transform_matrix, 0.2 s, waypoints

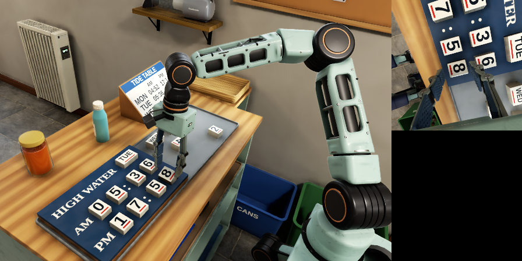R 478 115 91, 0 10 -100, 99 11 1, 57. Base. Camera 104 566 638, 45 -68 -58, -79 -60 9
matrix: -0.106 0.994 -0.003 0.478 0.990 0.105 0.096 0.115 0.096 0.007 -0.995 0.091; gripper: 0.057
base: 0.000 0.000 0.000

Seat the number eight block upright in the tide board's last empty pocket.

matrix: -0.099 0.995 -0.002 0.480 0.990 0.099 0.096 0.115 0.096 0.007 -0.995 0.079
